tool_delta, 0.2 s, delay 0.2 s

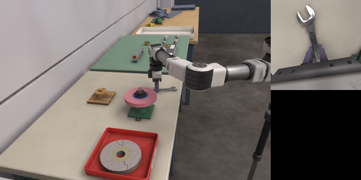R 78 595 1038, 0 100 0, -3 0 -100, 20. Base. Camera 1467, -3 50 87, 100 7 0

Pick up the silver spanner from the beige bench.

R498504481499500499481 B500500500
